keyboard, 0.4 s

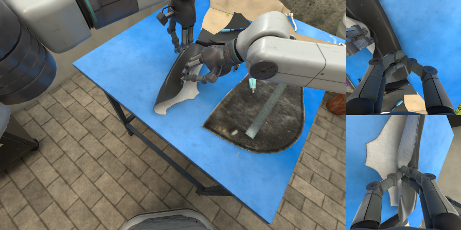R 68 383 347, -60 77 22, -72 -64 28, 0, tips 0 -11 146, 12 2 145, -12 2 146. L 35 349 441, -1 100 -1, -65 1 76, 0, tips 0 4 144, 12 -5 146, -12 -4 146. Camera 411, 4 89 46, 100 -5 0

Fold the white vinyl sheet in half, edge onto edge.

L> d5 f47 s2 thumb 0 -5 -2 index 0 4 -1 middle 0 4 -2
